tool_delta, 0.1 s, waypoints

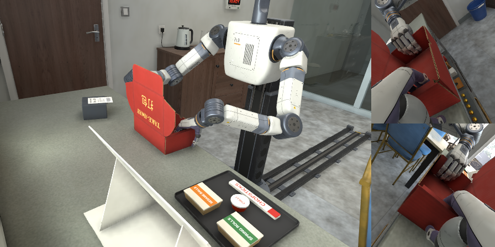R -126 541 1128, 12 98 -17, 64 -21 -74, 7, tips 16 42 120, 20 64 125, 4 64 124, -13 63 122, -27 66 109. L 48 540 947, -8 99 8, 67 12 -73, 43, tips 15 -19 124, 21 -75 126, 4 -79 126, -13 -77 122, -27 -78 109. Base. Camera 1366, 3 44 90, 100 -6 0

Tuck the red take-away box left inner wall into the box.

R500500501500500501501t500500500i500500500m500500500r500501500l500501500 L499500501502500500496t500496500i500501500m500500500r500498500l500504500 B499500500
